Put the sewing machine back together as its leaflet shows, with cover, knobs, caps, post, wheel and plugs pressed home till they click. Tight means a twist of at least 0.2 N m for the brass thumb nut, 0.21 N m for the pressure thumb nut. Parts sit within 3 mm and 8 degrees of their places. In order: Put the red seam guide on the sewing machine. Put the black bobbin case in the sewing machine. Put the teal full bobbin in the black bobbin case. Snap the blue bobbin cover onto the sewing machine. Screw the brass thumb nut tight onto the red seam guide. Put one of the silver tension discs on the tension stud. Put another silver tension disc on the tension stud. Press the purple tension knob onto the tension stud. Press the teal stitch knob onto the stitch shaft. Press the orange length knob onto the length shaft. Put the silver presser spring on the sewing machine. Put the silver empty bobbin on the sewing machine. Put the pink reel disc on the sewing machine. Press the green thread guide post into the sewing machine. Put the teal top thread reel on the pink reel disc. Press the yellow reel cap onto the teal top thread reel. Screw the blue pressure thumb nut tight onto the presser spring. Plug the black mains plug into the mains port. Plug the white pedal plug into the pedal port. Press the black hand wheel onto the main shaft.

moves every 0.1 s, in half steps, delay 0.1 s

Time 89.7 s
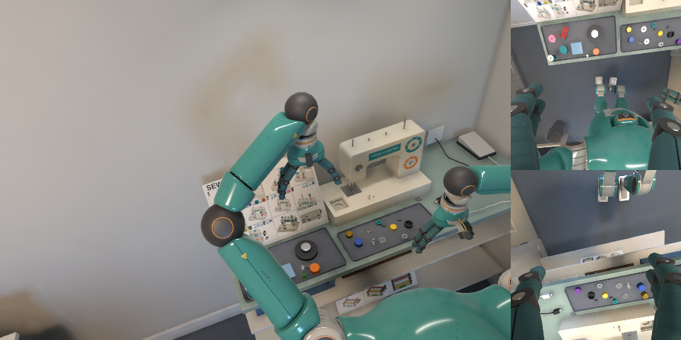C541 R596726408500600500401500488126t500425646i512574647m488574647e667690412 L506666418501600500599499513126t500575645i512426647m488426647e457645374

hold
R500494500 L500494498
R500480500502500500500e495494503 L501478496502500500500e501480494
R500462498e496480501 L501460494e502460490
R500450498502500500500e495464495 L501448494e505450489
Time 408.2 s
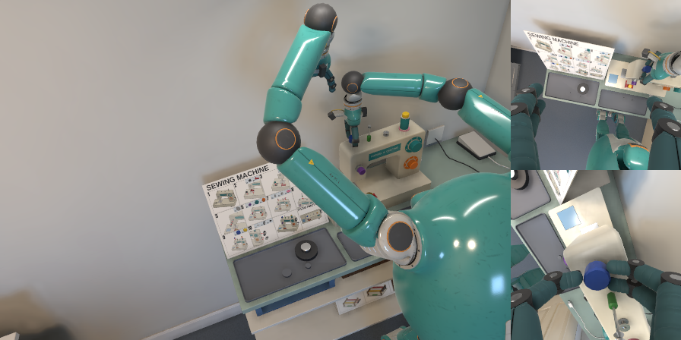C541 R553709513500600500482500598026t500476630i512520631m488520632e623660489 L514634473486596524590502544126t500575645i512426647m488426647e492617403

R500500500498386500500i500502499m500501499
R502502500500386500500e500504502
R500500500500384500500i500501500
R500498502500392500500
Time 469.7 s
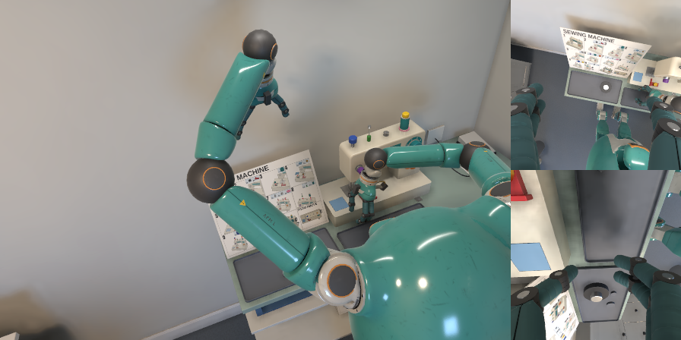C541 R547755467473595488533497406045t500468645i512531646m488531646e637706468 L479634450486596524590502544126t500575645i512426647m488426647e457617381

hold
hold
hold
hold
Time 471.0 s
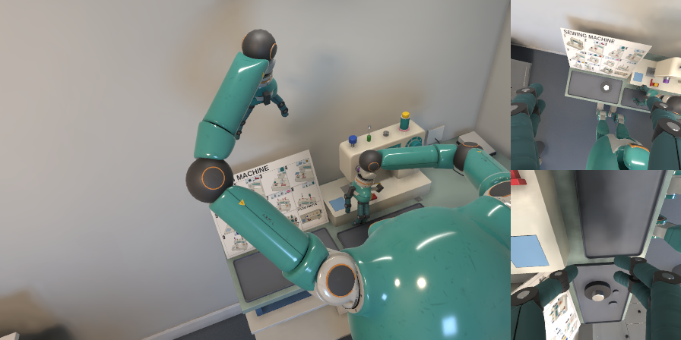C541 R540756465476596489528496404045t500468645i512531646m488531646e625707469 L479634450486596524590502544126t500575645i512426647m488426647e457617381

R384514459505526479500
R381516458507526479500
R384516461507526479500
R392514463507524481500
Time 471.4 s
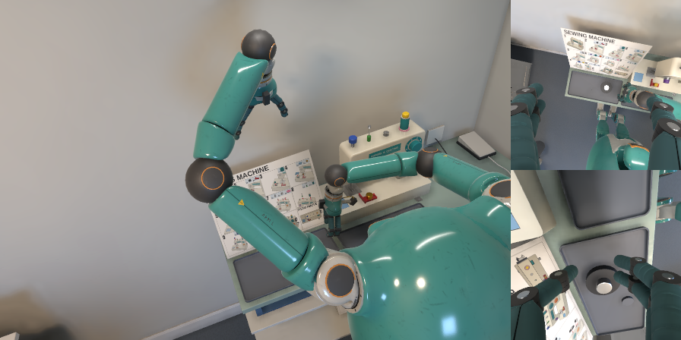C541 R519759458489599495511496401045t500468645i512531646m488531646e600706467 L479634450486596524590502544126t500575645i512426647m488426647e457617381

R415510469507518487500
R441506479504512491500
R471504491
R490502498502502500500
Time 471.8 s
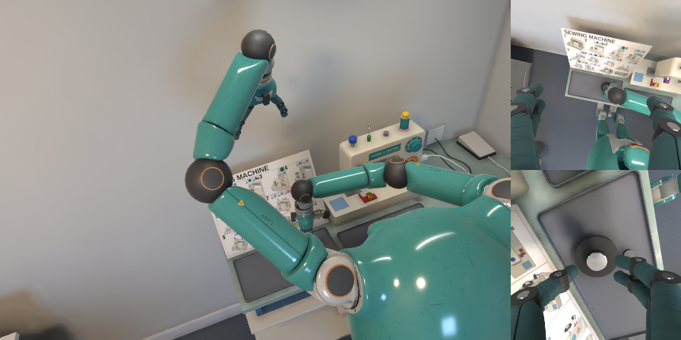C541 R500762451500600500497500400045t500468645i512531646m488531646e575703456 L479634450486596524590502544126t500575645i512426647m488426647e457617381

R500500500
hold
R500502500500502500500
R500508500500512500500
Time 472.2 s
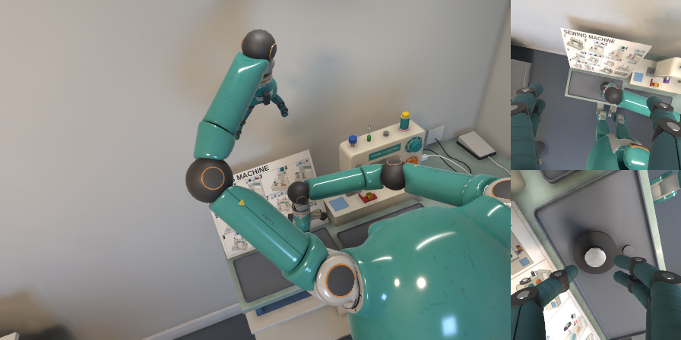C541 R499762451500600501496501400045t500468645i512531646m488531646e574703455 L479634450486596524590502544126t500575645i512426647m488426647e457617381

R500516500500526500500
R500526502500540500500
R500534502500546500500
R500538500500534500500
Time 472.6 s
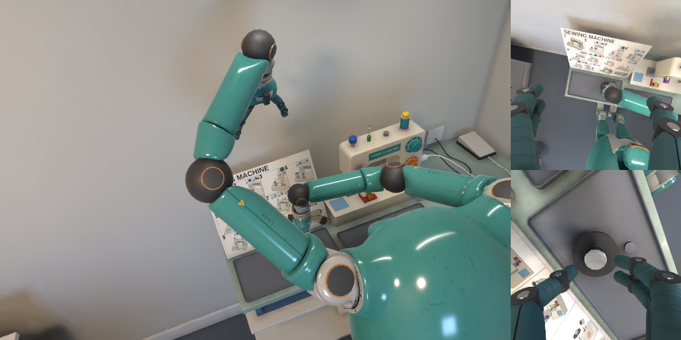C541 R499765451500600500478500402045t500468645i512531646m488531646e573705454 L479634450486596524590502544126t500575645i512426647m488426647e457617381

R500534500500516500500
R500526500500506500500
R500516500t500503500i500496500m500496500
Rt500504500m500495500
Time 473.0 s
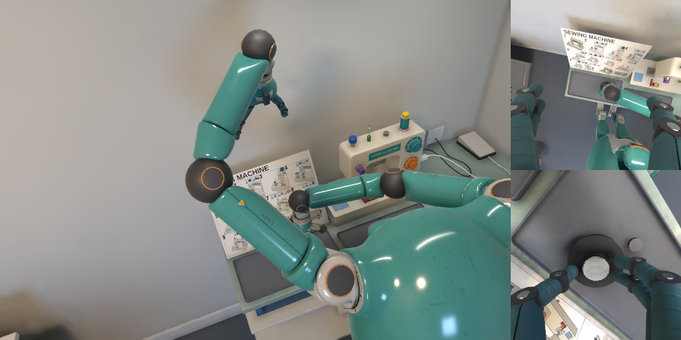C541 R499773451500600500462500408045t500468645i512531646m488531646e573710452 L479634450486596524590502544126t500575645i512426647m488426647e457617381

R500502500t500504500i500496500
Rt500504500i500496500m500495500
Rt500504500i500496500m500495500
Rt500504500i500496500m500495500
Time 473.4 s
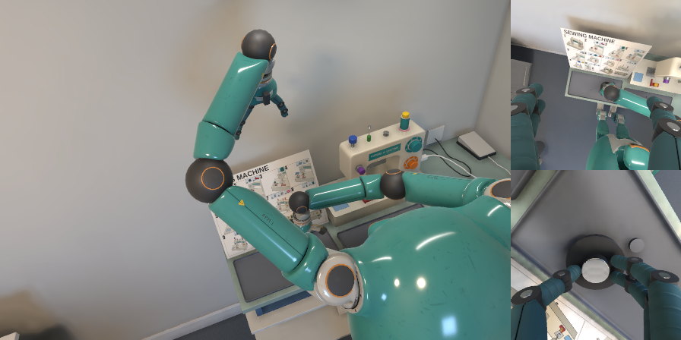C541 R499773451500600500462500408034t500473645i512525646m488525646e573710452 L479634450486596524590502544126t500575645i512426647m488426647e457617381

Rt500504500i500496500m500495500
Rt500499500i500496500m500495500
Ri500496500m500501500
Rt500506498i500497499m500496498
Rt500520494i500490497m500487496
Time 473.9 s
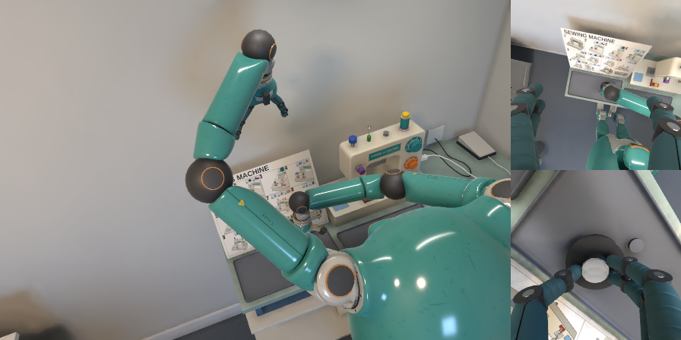C541 R499773451500600500462500408030t500474645i512521646m488521647e573710452 L479634450486596524590502544126t500575645i512426647m488426647e457617381

Rt500525491i500486495m500483494
Rt500522491i500485494m500483494
Ri500484494m500482493
hold
Rm500482494
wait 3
R498500500
hold
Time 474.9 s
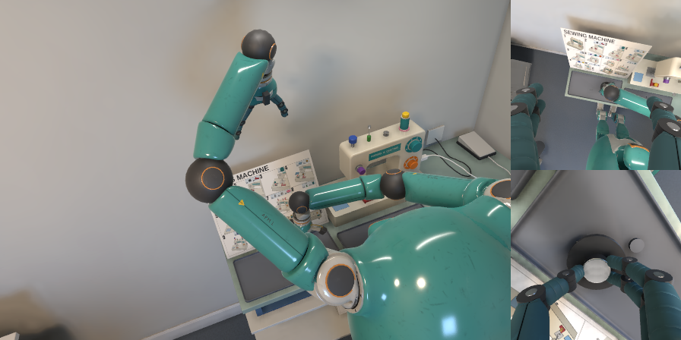C541 R499773451500600500462500408025t500478645i512521646m488520646e573710452 L479634450486596524590502544126t500575645i512426647m488426647e457617381

R499500498
hold
hold
hold
R500494500
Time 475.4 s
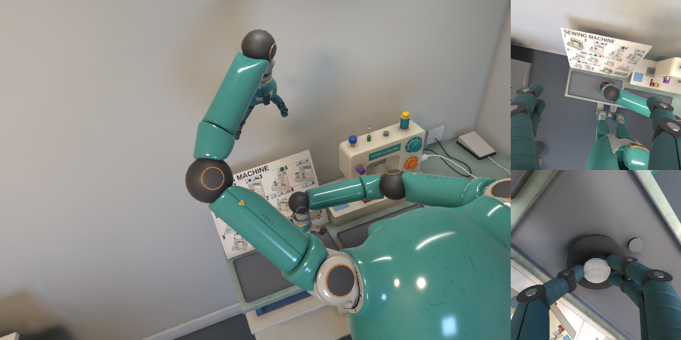C541 R499773451500600500462500408025t500478645i512521646m488520646e573710451 L479634450486596524590502544126t500575645i512426647m488426647e457617381

R500486500
R500470502
R500452502
R500432500t500522491i500482494m500481493
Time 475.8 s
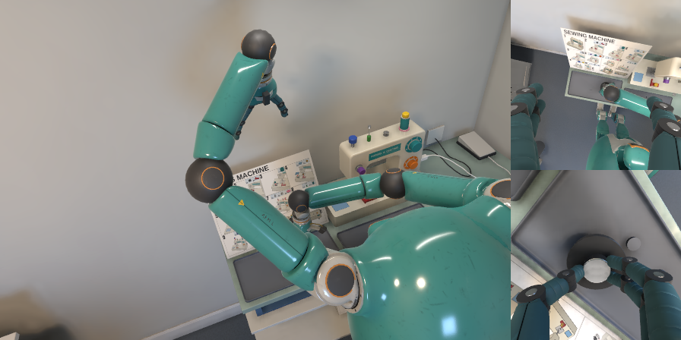C541 R499769451500600500462500408025t500478645i512521646m488520646e573707453 L479634450486596524590502544126t500575645i512426647m488426647e457617381

R500422500t500525489i500480493m500478492
R500438500t500528487i500478491m500476490
R500462502t500529486i500477491m500475490e500476508
R500480500e499484506
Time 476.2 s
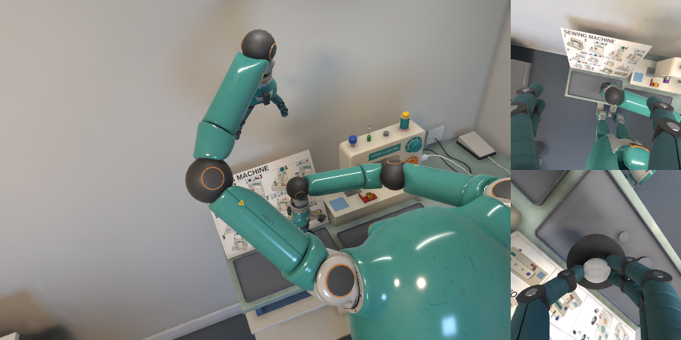C541 R499755451500600500462500407025t500478645i512520646m488520646e573701456 L479634450486596524590502544126t500575645i512426647m488426647e457617381

R500490500
R500496500
hold
hold
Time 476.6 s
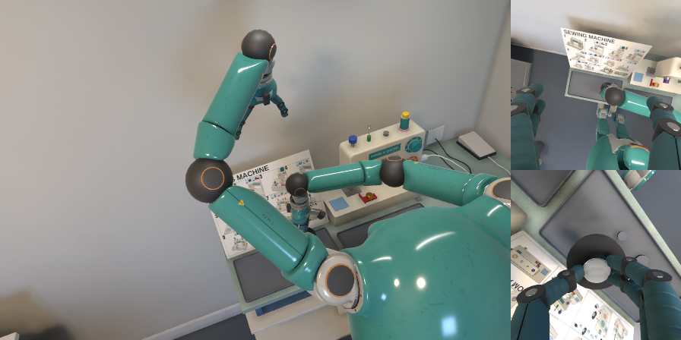C541 R499753451500600500462500407025t500478645i512520646m488520646e573700456 L479634450486596524590502544126t500575645i512426647m488426647e457617381

hold
B500499500
B501495500
B501489500
B502483500
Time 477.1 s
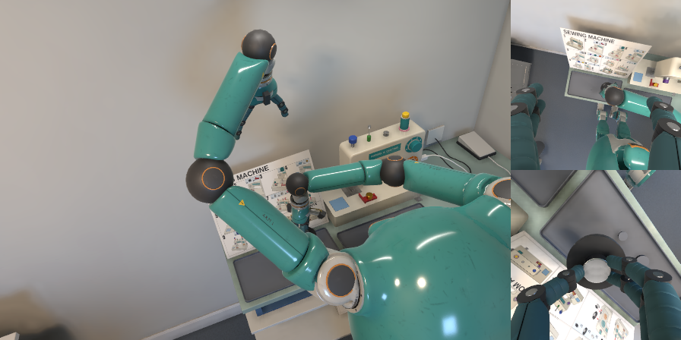C541 R500753452500600500462501407025t500478645i512520646m488520646e575700457 L480634451486596524590502544126t500575645i512426647m488426647e458617382

B502479499
B503474499
B503470499
B503468500
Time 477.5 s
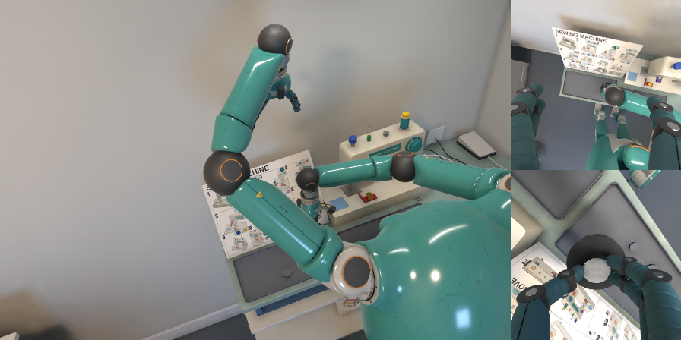C541 R509753456500600500462501408025t500478645i512520646m488520646e582700460 L489634455486596524590502544126t500575645i512426647m488426647e465617385

B504466499
B504464499
B504464499
B504464500
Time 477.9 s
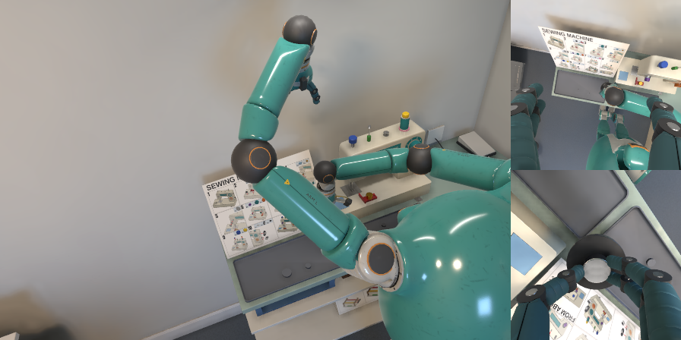C541 R525753463500600500462500408025t500478645i512520646m488520646e599700467 L506634462486596524590502543126t500575645i512426647m488426647e483617393

B504466499
B503468499
B503471499
B503475500
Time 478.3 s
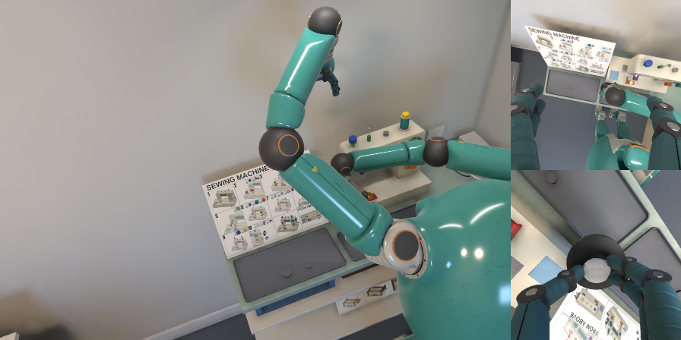C541 R537753468500600500461500408025t500478645i512520646m488520646e610700472 L518634467486596524590502543126t500575645i512426647m488426647e493617397

B502480500
B502485500
B501490500
B500495500
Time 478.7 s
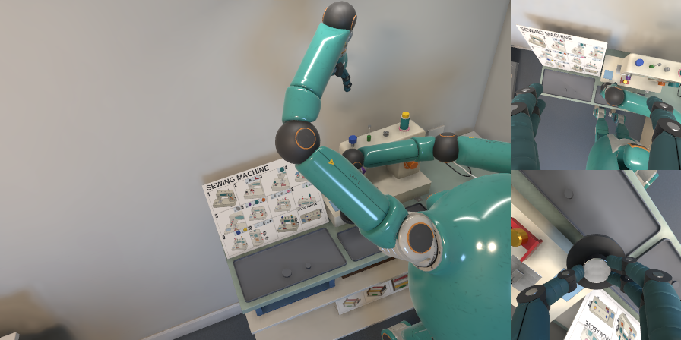C541 R545753472500600500461500408025t500478645i512520646m488520646e619700476 L526634471486596524590502543126t500575645i512426647m488426647e502617402

hold
hold
hold
hold
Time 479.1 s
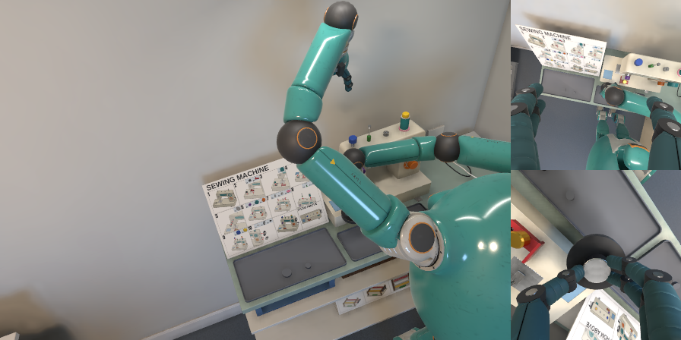C541 R545753472500600500461500408025t500478645i512520646m488520646e620700476 L525634471486596524590502543126t500575645i512426647m488426647e503617402

hold
hold
hold
R517496506497512505500
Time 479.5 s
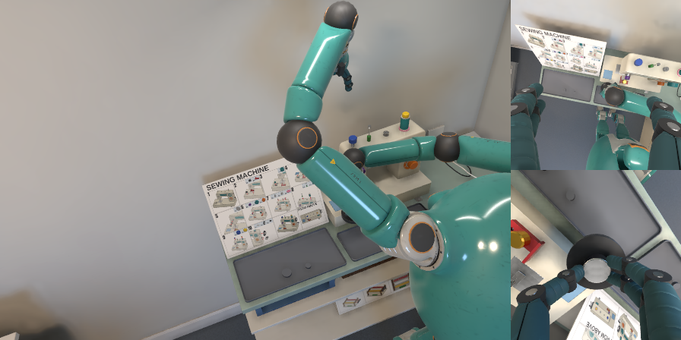C541 R546753472500600500461500408025t500478645i512520646m488520646e620700476 L526634471486596524590502543126t500575645i512426647m488426647e503617402

R536494511493528511500
R563490521490548518500
R582488528484562525500
R593486531479568526500
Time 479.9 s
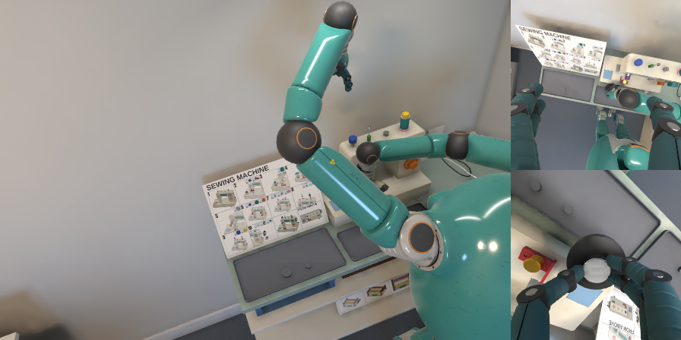C541 R557751476486599495435487425025t500478645i512520646m488520646e639707484 L526634471486596524590502543126t500575645i512426647m488426647e503617402

R596486529476570525500
R595484531470570524500
R595486531466570523500
R595488531462568520500
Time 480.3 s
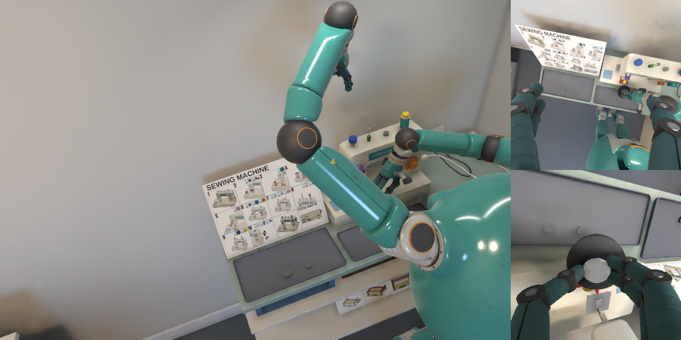C541 R575748481466593489413464466025t500478645i512520646m488520646e662716485 L526634471486596524590502543126t500575645i512426647m488426647e503617402

R594488529458566519500
R593486531455562518500
R593488531453558517500
R592488530449556517500
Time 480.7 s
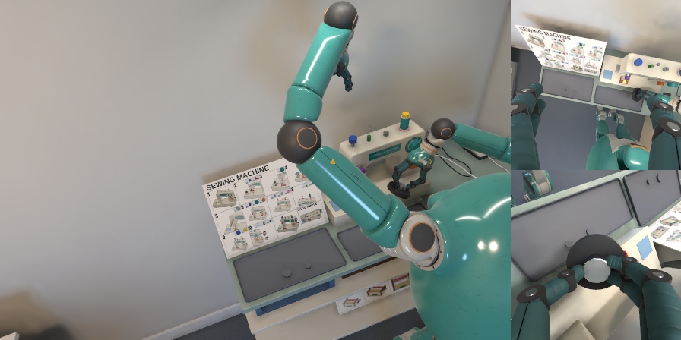C541 R598745488443580481419450530024t500478645i512520646m488520646e696726474 L526634471486596524590502543126t500575645i512426647m488426647e503617402

R592488528445554516500
R593490531443552515500i500477490
R592490530441548513500
R592490528438544512500
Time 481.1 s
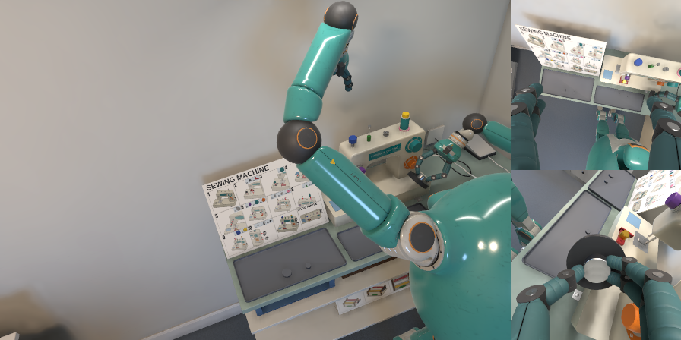C541 R615742494428566477442462571024t500478645i512520646m488520646e710728463 L526634471486596524590502543126t500575645i512426647m488426647e503617402

R592490528435542513500
R592490528431538512500
R590490530430534510500
R582490534428530509500
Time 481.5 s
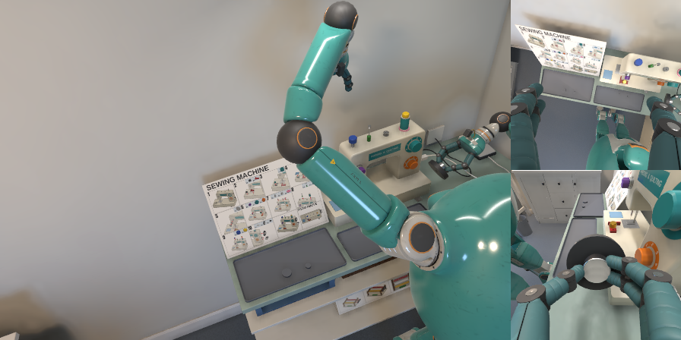C541 R635739500415545472469501595024t500478645i512520646m488520646e720728453 L526634471486596524590502543126t500575645i512426647m488426647e503617402

R568492543425526511500
R533498559423522510500
R498502576424516509500
R476502585424512509500
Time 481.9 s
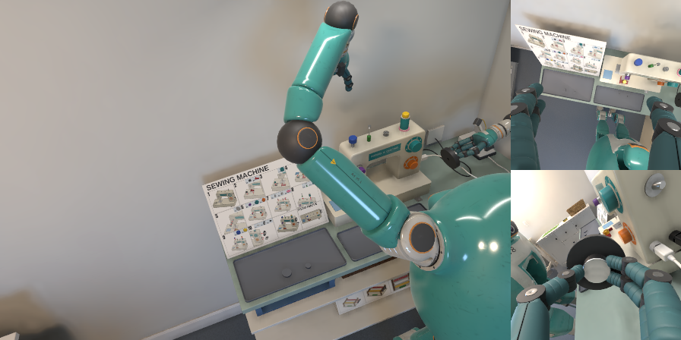C541 R646737513407519470485557581024t500478645i512520646m488520646e717727458 L526634471486596524590502543126t500575645i512426647m488426647e503617402

R471502586428508508500
R476504564445506505500
R484502541465504502500
R493502521482502500500
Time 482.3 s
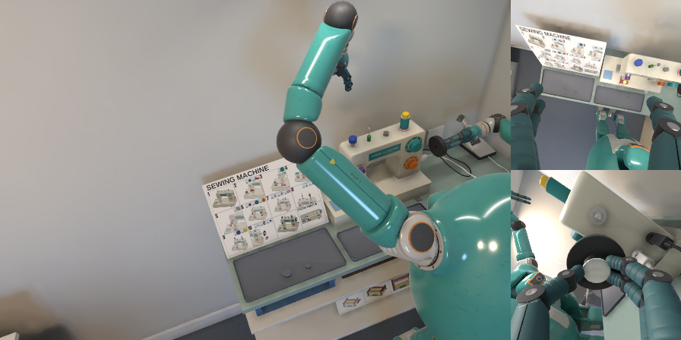C541 R641737528405501469485585551024t500478645i512520646m488520646e702725471 L526634471486596524590502543126t500575645i512426647m488426647e503617402

R497500512492502500500
R499502504
hold
hold
hold
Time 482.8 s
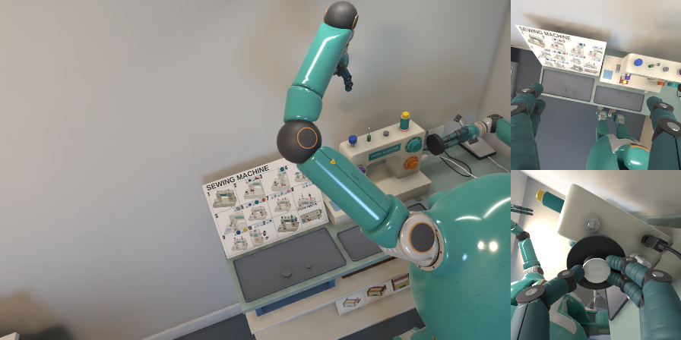C541 R641737529405500470485587548024t500478645i512520646m488520646e700724473 L526634471486596524590502543126t500575645i512426647m488426647e503617402

R494492507
R490486516
R481476528
R475470535500502500500
R474470533
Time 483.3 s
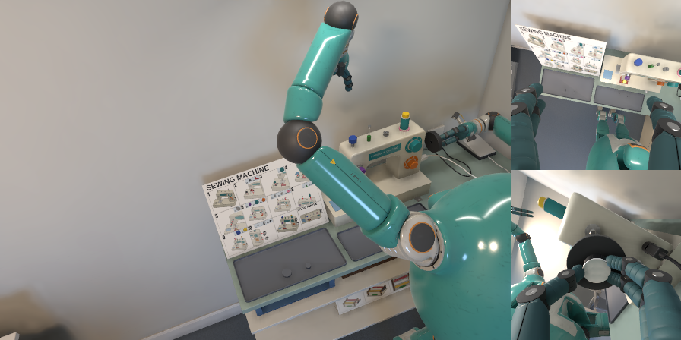C541 R638733533405500470485587548024t500478645i512520646m488520646e695720478 L526634471486596524590502543126t500575645i512426647m488426647e503617402

R476478525
R480486514
R485494503
hold
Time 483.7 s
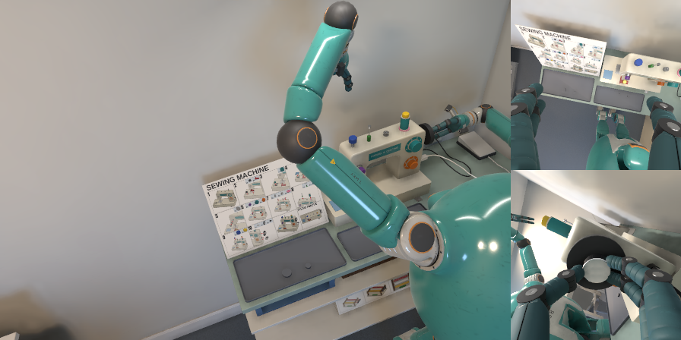C541 R634729538404500471486587548024t500478645i512520646m488520646e691717481 L526634471486596524590502543126t500575645i512426647m488426647e503617402

hold
hold
R500500500
R496500499
R493500496
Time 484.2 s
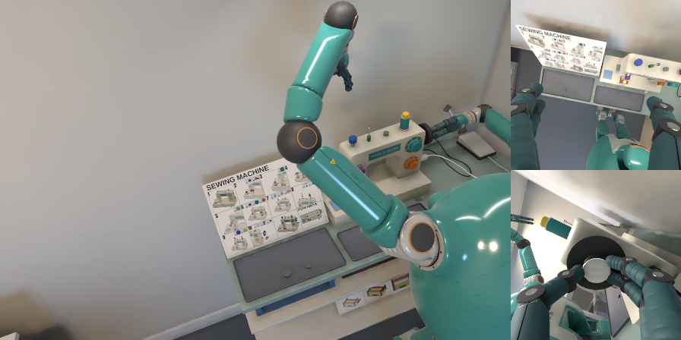C541 R633729538404500471486587548024t500478645i512520646m488520646e691718480 L526634471486596524590502543126t500575645i512426647m488426647e503617402

R491500496
R490500498
R488500497
R489498495
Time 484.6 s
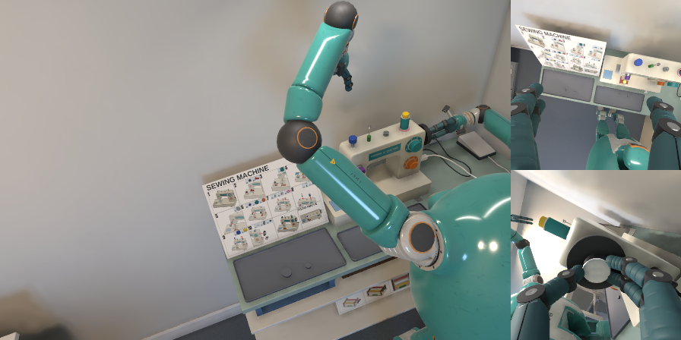C541 R631730537404500471486587548024t500478645i512520646m488520646e691719480 L526634471486596524590502543126t500575645i512426647m488426647e503617402

R491498496
R492500498
R492500498
R494498499
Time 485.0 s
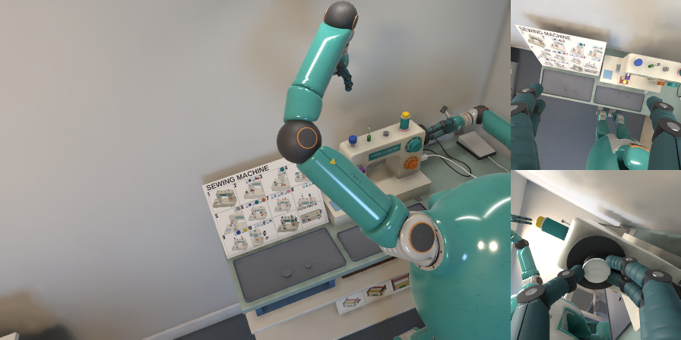C541 R629730537404500471486587548024t500478645i512520646m488520646e691720479 L526634471486596524590502543126t500575645i512426647m488426647e503617402

R495498497
hold
R498498500
hold
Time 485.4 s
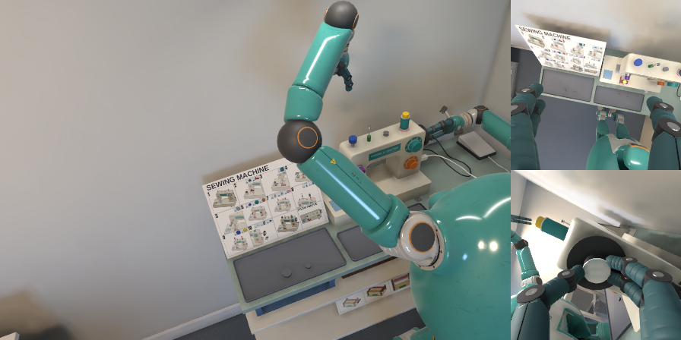C541 R629730536404500471486587548024t500479644i512520646m488520646e691720479 L526634471486596524590502543126t500575645i512426647m488426647e503617402

R498500500
hold
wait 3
R496500499t500532484i500473487m500472487
R491500496t500533483i500472487m500471487
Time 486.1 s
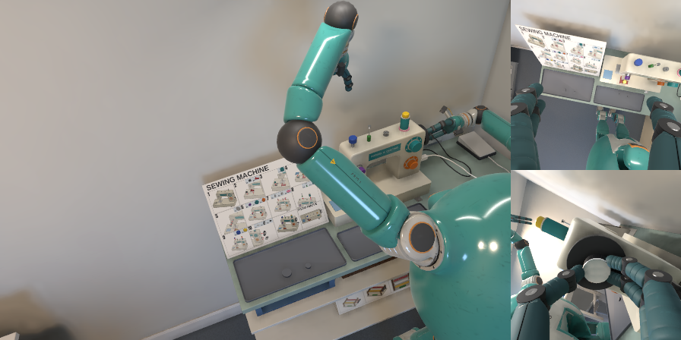C541 R629730537404500471486587548024t500478645i512520646m488520646e691720479 L526634471486596524590502543126t500575645i512426647m488426647e503617402

R487500495
R485500494
R481500493500500500500
R477500492
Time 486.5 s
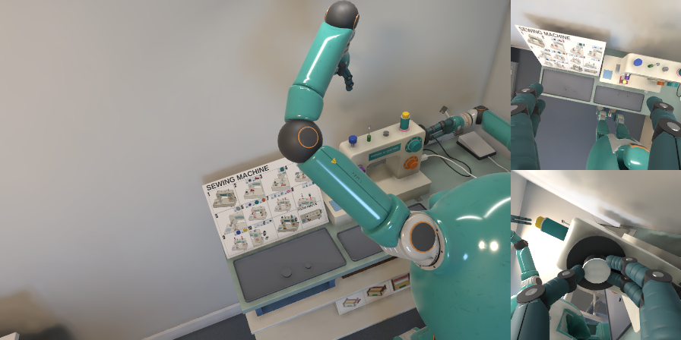C541 R628730536404500472486587548024t500479644i512520646m488520646e692721479 L526634471486596524590502543126t500575645i512426647m488426647e503617402

R473500492
R469500491t500534481i500473488
R465500490
R462500487
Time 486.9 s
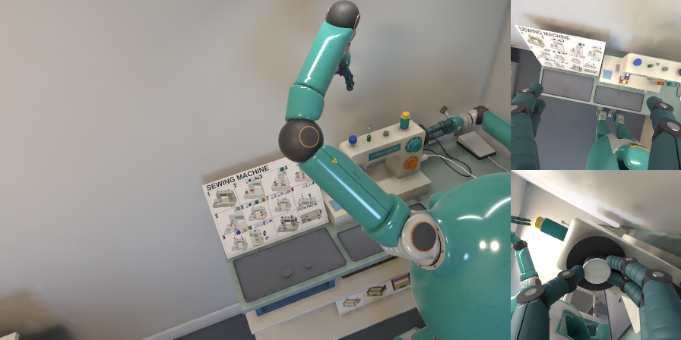C541 R628730536404500472486587548024t500479644i512520646m488520646e692721478 L527634471486596524590502543126t500575645i512426647m488426647e503617402

R458500486
R494498499500498500500
hold
hold
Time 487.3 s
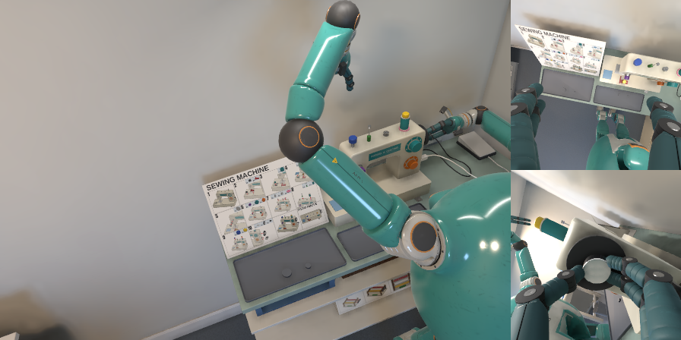C541 R628729536404501472487587548024t500479644i512520645m488520646e692721479 L525634471486596524590502543126t500575645i512426647m488426647e503617401

hold
hold
hold
R496500499
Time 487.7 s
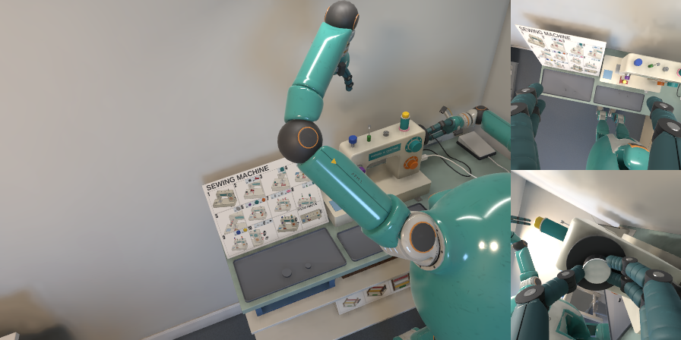C541 R628729536404501472486587548024t500479644i512520645m488520646e692721478 L526634471486596524590502543126t500575645i512426647m488426647e503617401

R500500500
R502500500
hold
hold
hold
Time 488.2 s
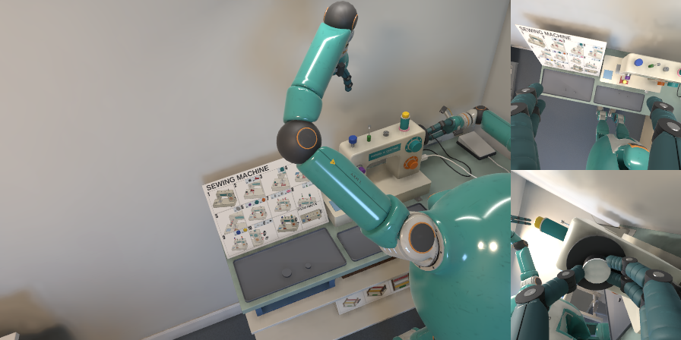C541 R628730536404501472486587548024t500479644i512520646m488520646e691721479 L526634471486596524590502543126t500575645i512426647m488426647e503617401

hold
R504500501
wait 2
R502500500t500518493i500486495m500485495
Rt500501500i500499500m500499500
Rt500499500i500501500m500501500
R500500500t500498500i500502500m500502500
Rt500498500i500502500m500502500
Rm500502500
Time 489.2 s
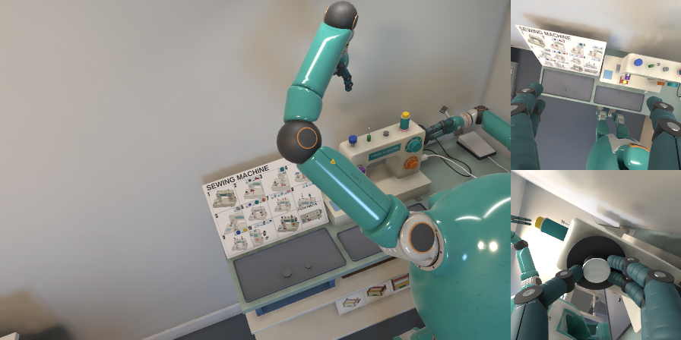C541 R628730536404500472486587548031t500475644i512523646m488523646e691721479 L526634471486596524590502543126t500575645i512426647m488426647e503617402

Ri500501500
R506500501t500501500
R515500499t500498500i500504500m500505500
R531500491t500488501i500513500m500514500
R547500476t500482501i500518500m500518500
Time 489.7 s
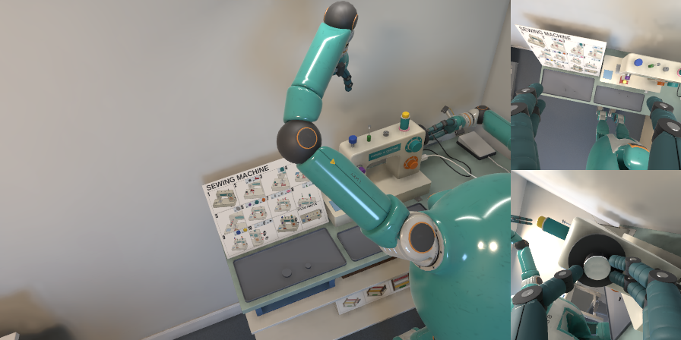C541 R630729536404500472486587548035t500474644i512526646m488526647e692720479 L526634471486596524590502543126t500575645i512426647m488426647e503617402

R560500457
R563500443
R549498450t500496500
R531498464t500498500
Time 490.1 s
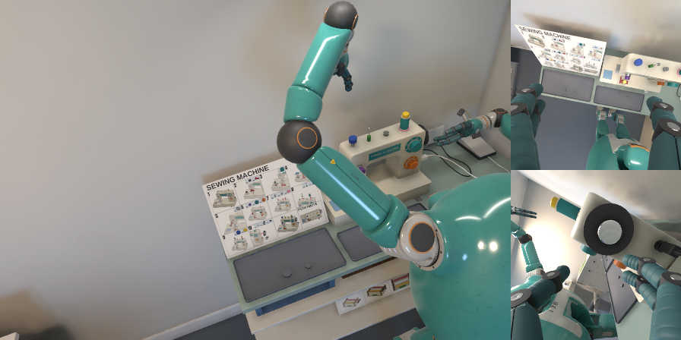C541 R644730526404501472487587548068t500457645i512542646m488542647e707725467 L526634471486596524590502543126t500575645i512426647m488426647e503617402

R514500483
hold
R500500500
R500500500
hold
